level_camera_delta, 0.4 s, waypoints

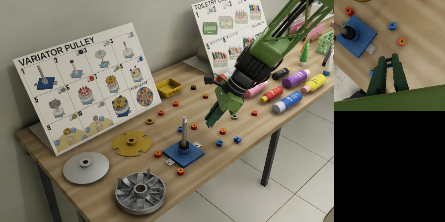R 127 649 850, -50 87 -3, -6 0 100, 14. Base. Camera 1495, 0 58 82, 100 0 0

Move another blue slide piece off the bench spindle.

R501500504500500500493 B500500500
